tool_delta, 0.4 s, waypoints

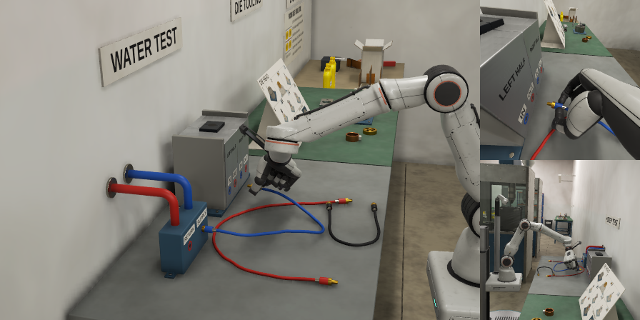R 41 730 1667, -43 88 21, 51 4 86, 2, tips 24 50 154, 26 82 156, 9 64 89, -14 61 79, -31 59 72. Base. Camera 777, -1 35 94, 100 2 0

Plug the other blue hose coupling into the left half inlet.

R510461508516497478498t502515493i502485492m500500500r500500500l500500500 B500500500
